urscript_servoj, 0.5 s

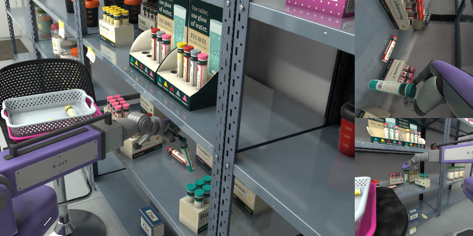R joints -64 87 59 -6 -25 -59, 397 638 199, 77 25 -59, -31 95 0, 9, tips 16 24 122, 16 65 123, 7 32 72, -8 29 65, -17 31 57. Torso joints 325. Camera 739 -678 982, -24 86 -45, 96 28 2
servoj([-1.1182, 1.5225, 0.059, -0.1129, -0.4448, -1.0285])
rq_move(229)
set_thumb([0.016, 0.024, 0.122])
set_index([0.016, 0.065, 0.123])
set_middle([0.007, 0.032, 0.072])
set_ring([-0.008, 0.029, 0.065])
set_little([-0.017, 0.031, 0.057])
set_torso([0.325])

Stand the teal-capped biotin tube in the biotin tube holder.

servoj([-1.1569, 1.5388, 0.053, -0.9266, -0.5453, -0.2837])
rq_move(255)
set_thumb([0.016, 0.032, 0.120])
set_index([0.016, 0.059, 0.122])
set_ring([-0.008, 0.029, 0.063])
set_little([-0.016, 0.031, 0.059])
